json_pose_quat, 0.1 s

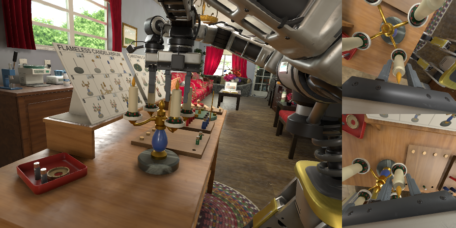R 505 -82 252, 1 0 -100, 39 -92 0, 38. L 365 47 252, 0 0 -100, -97 -23 0, 38. Base. Camera 186 566 340, 34 -91 -24, -93 -36 7
{"right": {"position": [0.505, -0.082, 0.252], "rotation": [0.001, -0.980, -0.199, -0.003], "gripper": 0.038}, "left": {"position": [0.365, 0.047, 0.252], "rotation": [0.000, 0.783, -0.622, 0.001], "gripper": 0.038}, "base": [0.000, 0.000, 0.000]}

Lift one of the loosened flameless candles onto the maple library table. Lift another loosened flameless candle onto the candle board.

{"right": {"rotation": [0.000, -0.999, 0.035, -0.003]}, "left": {"rotation": [0.001, 0.616, -0.788, 0.000]}}
